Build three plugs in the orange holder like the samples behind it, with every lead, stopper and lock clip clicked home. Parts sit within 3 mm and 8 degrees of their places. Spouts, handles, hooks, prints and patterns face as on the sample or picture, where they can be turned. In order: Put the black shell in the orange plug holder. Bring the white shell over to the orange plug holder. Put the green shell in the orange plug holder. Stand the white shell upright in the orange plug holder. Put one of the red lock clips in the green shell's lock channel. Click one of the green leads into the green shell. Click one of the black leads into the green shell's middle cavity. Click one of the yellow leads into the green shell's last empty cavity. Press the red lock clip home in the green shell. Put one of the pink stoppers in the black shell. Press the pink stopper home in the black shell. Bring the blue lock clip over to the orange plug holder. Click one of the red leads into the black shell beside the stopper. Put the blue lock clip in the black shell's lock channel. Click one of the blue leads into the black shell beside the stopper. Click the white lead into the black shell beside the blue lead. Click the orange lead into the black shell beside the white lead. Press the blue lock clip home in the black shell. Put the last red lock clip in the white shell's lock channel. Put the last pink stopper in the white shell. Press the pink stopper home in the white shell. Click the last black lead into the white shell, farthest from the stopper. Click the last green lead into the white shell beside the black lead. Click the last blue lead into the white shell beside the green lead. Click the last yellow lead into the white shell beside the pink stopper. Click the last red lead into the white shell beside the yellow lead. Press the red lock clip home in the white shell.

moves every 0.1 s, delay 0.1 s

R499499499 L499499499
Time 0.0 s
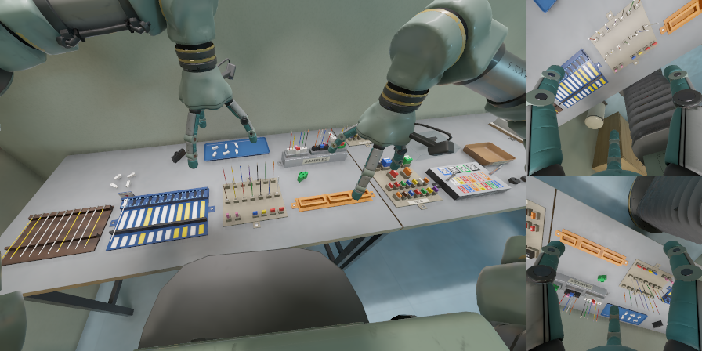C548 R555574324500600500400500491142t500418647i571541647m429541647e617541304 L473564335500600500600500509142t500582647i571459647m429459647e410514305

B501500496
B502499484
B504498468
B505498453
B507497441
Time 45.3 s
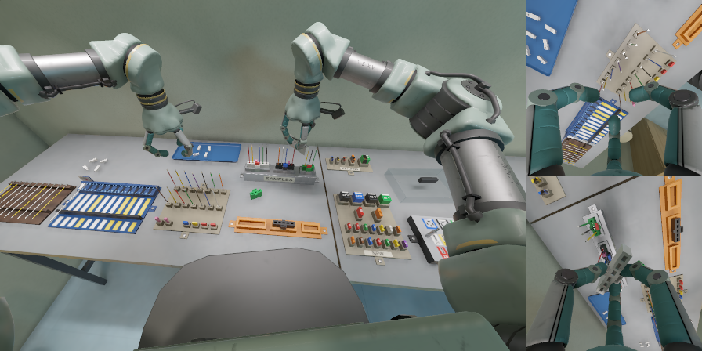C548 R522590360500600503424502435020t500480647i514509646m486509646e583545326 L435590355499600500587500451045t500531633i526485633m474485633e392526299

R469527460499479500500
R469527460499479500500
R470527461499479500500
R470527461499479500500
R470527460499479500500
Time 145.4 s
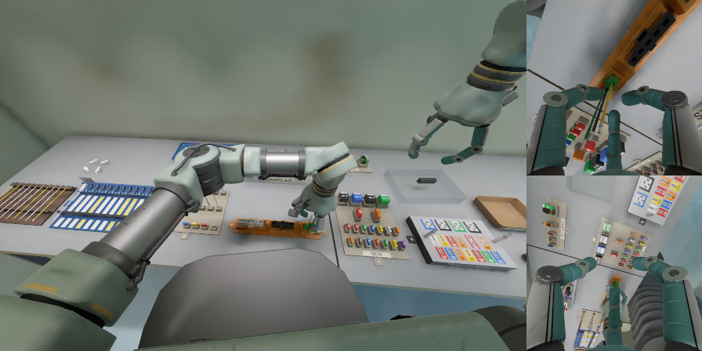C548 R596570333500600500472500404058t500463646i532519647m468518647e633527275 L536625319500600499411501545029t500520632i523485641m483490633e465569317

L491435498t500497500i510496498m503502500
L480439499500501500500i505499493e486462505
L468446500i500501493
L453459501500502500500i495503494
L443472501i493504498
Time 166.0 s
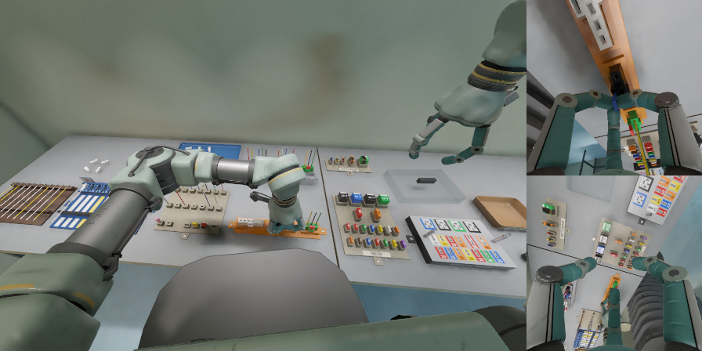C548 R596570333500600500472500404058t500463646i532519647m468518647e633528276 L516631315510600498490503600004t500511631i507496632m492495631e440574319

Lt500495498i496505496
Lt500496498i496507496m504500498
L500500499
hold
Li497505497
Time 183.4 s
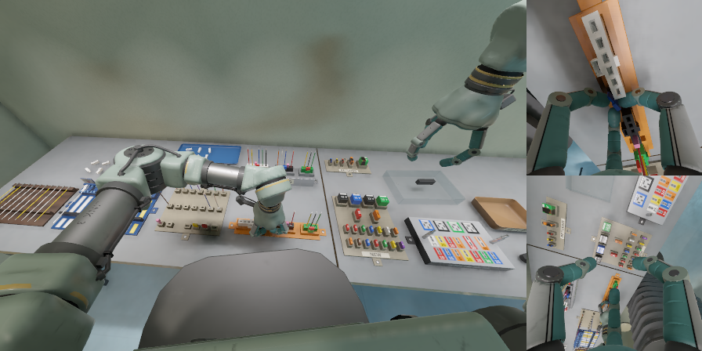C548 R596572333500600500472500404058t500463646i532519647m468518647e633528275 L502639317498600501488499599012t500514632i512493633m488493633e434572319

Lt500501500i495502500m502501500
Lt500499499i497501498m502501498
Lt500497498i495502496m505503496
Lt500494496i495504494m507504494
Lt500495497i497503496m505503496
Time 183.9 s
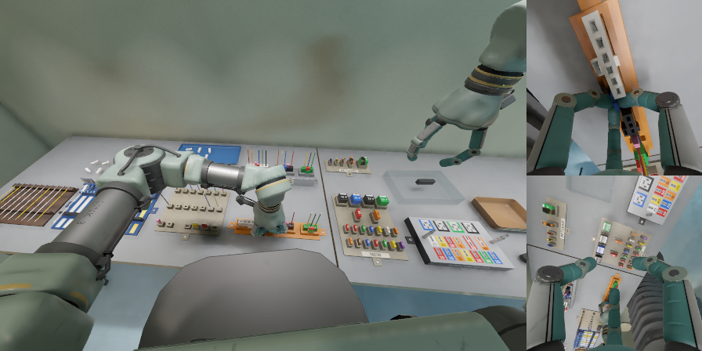C548 R596572333500600500472500404058t500463646i532519647m468518647e633528275 L502639317498600501488499599006t500513632i508495632m491494632e434572319

Lt500497498i500503499m502502499
Lm501502499
hold
Lt500496498
hold
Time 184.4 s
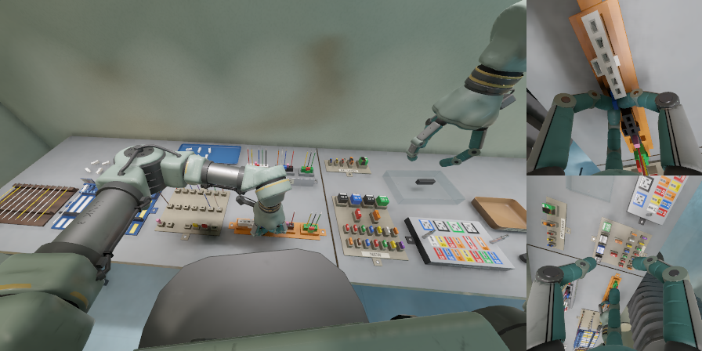C548 R596572333500600500472500404058t500463646i532519647m468518647e633528275 L502639317498600501488499599004t500513632i507494631m492495631e434572319

L499497499
L499493499
L499489499t500496497i500504499m500502499
L499487498
L499482501
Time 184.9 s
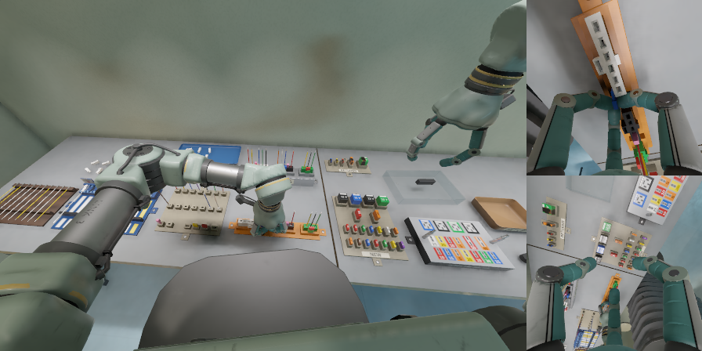C548 R596572333500600500472500404058t500463646i532519647m468518647e633528275 L502637317498600501488499599004t500512632i508494631m492496631e434571319

L498476506500498502500
L496476519501495504500
L493484535503491508500t500495496i500505498m501500500
L490494549505487511500
L489502555506486512500i500506498
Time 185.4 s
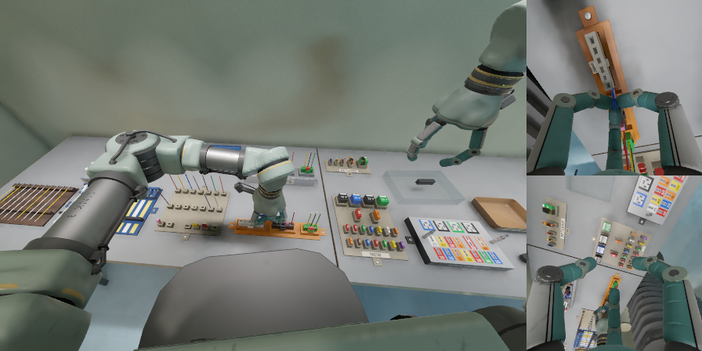C548 R596572333500600500472500404058t500463646i532519647m468518647e633528275 L501629323494600502483497598005t500512632i508494632m492497631e435563320

L490511549506488510500
L493523537504492506500t500494495i498506497m501501499
L496528522503496503500i498507497m502502499
L498525512
L500515504m501501499
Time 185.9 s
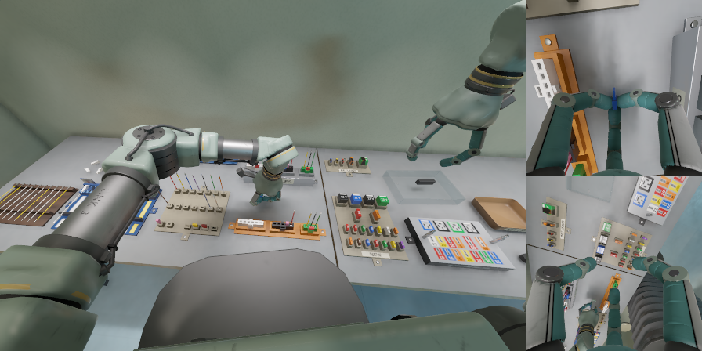C548 R596572333500600500472500404058t500463646i532519647m468518647e633528275 L497636343479598506468487594004t500512632i509494631m492496631e443562321

L500507501
hold
hold
hold
L499499499500498498500
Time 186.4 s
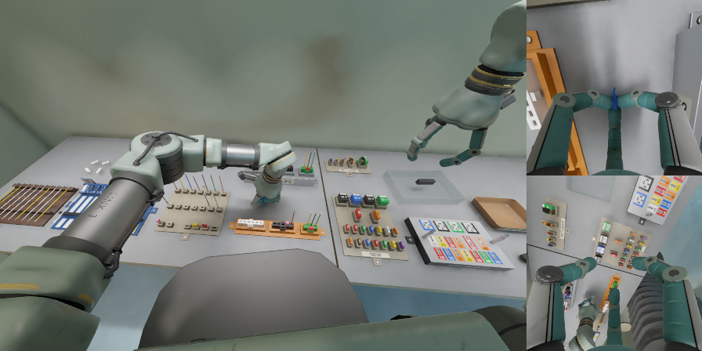C548 R596572333500600500472500404058t500463646i532519647m468518647e633528275 L497640345479598507468486594004t500512632i509495631m493497631e444565320

L499500500499497497500
L499501500498495494500m500501500
L500502501497493492500
L499503501497492492500
L499503501497493492500
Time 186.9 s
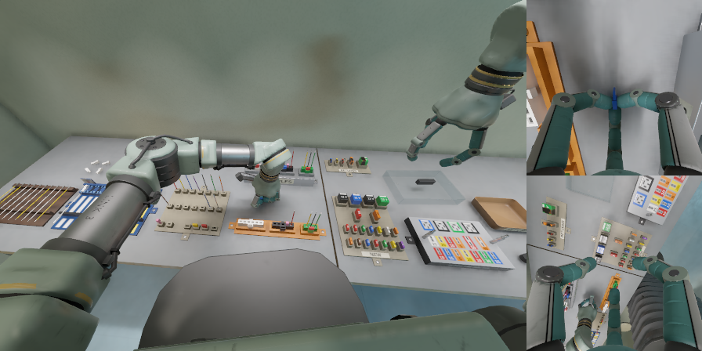C548 R596572333500600500472500404058t500463646i532519647m468518647e633528275 L498641345486599503461491591004t500512632i509495631m492497631e441568320

L499502500497494494500
L500502500497495494500
L500503500498496496500
L500504500499498497500
L499503499t500493494m500500501
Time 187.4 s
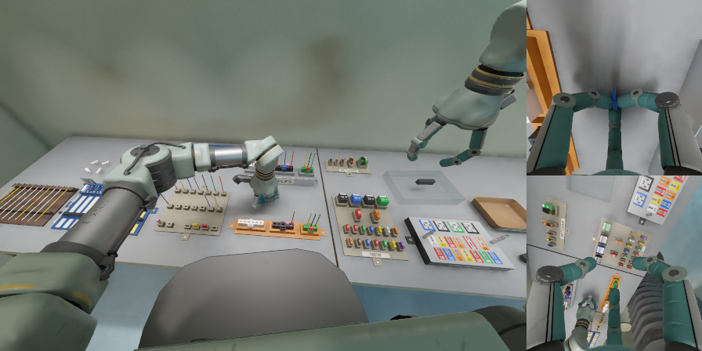C548 R596572333500600500472500404058t500463646i532519647m468518647e633528275 L498643346495600498452499588004t500512632i509495631m492497631e437572319

L499503499500499499500t500495496i498504498
Lt500498499i499502499m501500500
L499500499t500501500i501500500m500500499
Lt500503501i502499500m498499499
Lt500504500i503498500m497498499
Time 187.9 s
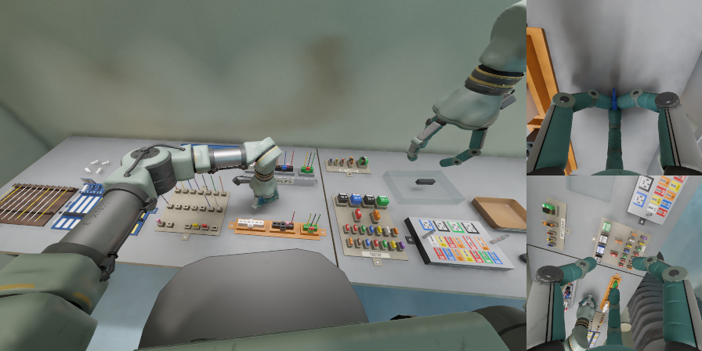C548 R596572333500600500472500404058t500463646i532519647m468518647e633528275 L498644346496600498451500587005t500513632i509494631m492496631e437573319

Lt500505500i504498500m496498500
Lt500507500i507496500m492495501
Li506497501
Li505497501m494496501
hold
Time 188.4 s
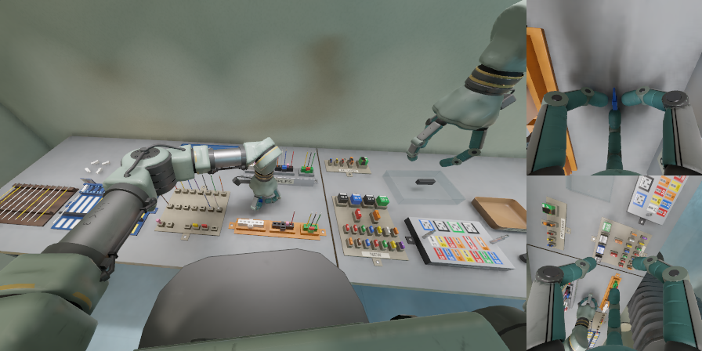C548 R596572333500600500472500404058t500463646i532519647m468518647e633528275 L498644346496600498452500587022t500521632i516490632m484492631e437574319

Lm497498501
Lm498498501
hold
Lm498498501
Lm498498502
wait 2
L501497497
L502496495
L502495493
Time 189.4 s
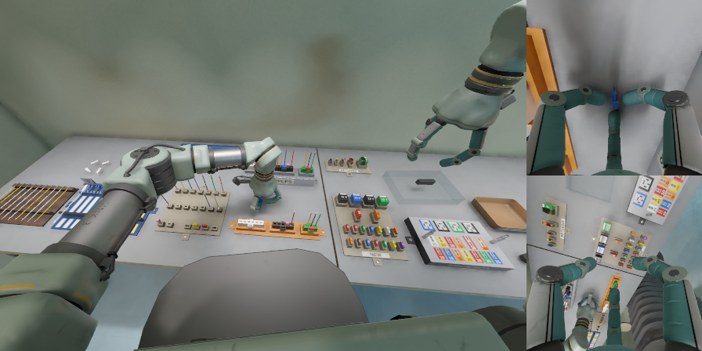C548 R596572333500600500472500404058t500463646i532519647m468518647e633528275 L498644345496600498451500587027t500521632i518489632m481489633e437573319

L501496493m501500500
L500497492m501501499e501504500
L499497492
L499494492
L499490495
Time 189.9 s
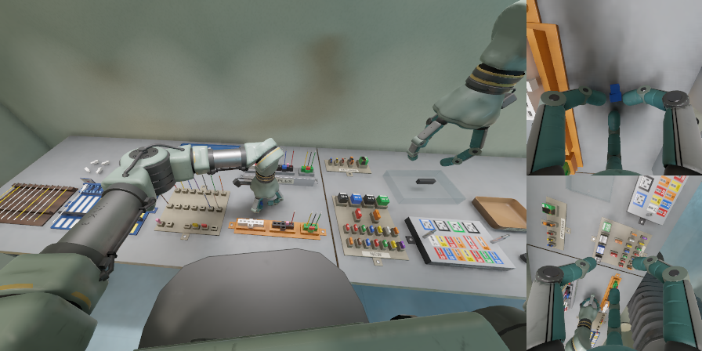C548 R596571333500600500472500404058t500463646i532519647m468518647e633528275 L499642342496600498451500587026t500521632i518489632m481489633e436573319

L500487495
L499488496
L499491497
L499495499
hold
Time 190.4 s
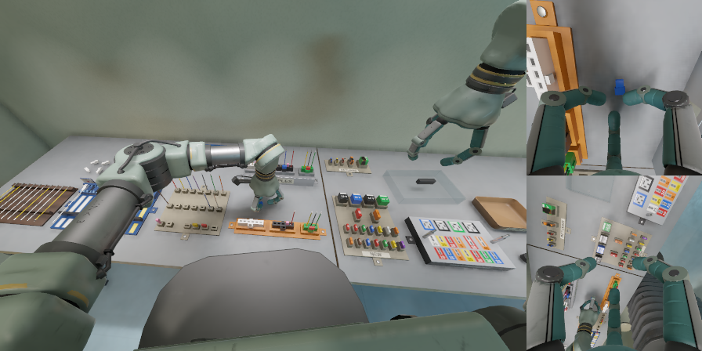C548 R596571333500600500472500404058t500463646i532519647m468518647e633528275 L499638341496600498452500587026t500521632i518489632m481489633e435571319

hold
hold
L500498499500503500500
L499498499500507500500
L499498499500513499500
L499498499499517499500
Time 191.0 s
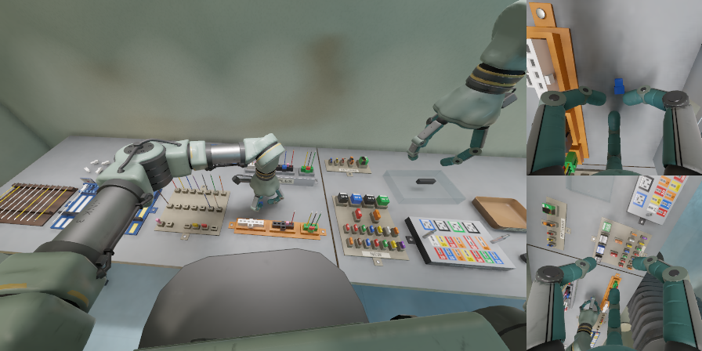C548 R596571333500600500472500404058t500463646i532519647m468518647e633528275 L499638341496600498455500589026t500521632i518489632m481489633e435570319

L499497499499520499500
L499497500499522499500
L499497500500523499500
L499497500500523499500
L499497499500522499500
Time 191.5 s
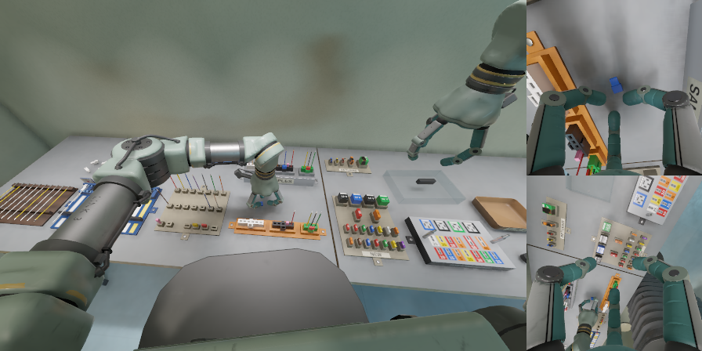C548 R596571333500600500472500404058t500463646i532519647m468518647e633528275 L499637342497600498484501599026t500521632i518489632m481489633e435567320

L499497499500522499500
L498497500500522499500
L499497500500523499500
L499497500499523500500
L499497500499523500500
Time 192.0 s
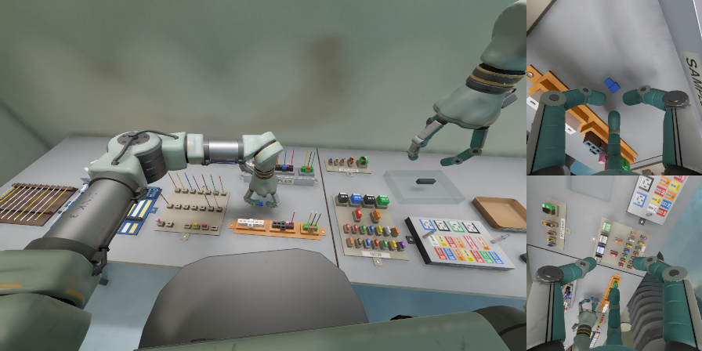C548 R596571333500600500472500404058t500463646i532519647m468518647e633528275 L499637342498600499520502598026t500521632i518489632m481489633e434564320

L499497500500522499500
L499497500500522499500
L499497499500522499500
L499497499500522499500
L499497499500522499500
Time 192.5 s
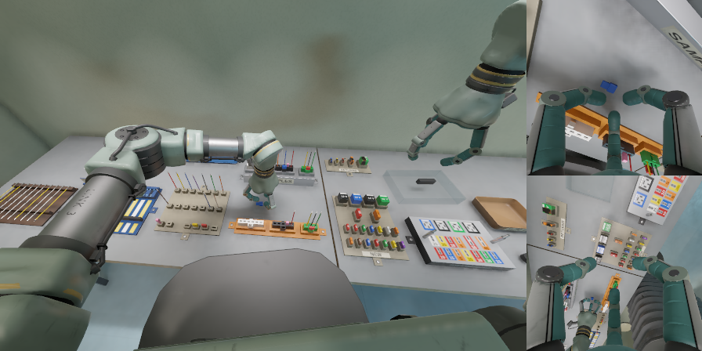C548 R596571333500600500472500404058t500463646i532519647m468518647e633528275 L499636342498600499554502584026t500521632i518489632m481489633e435561320

L499497500500523499500
L499497500500523499500
L499497500500523499500
L499497500500522500500
L499497500500522500500
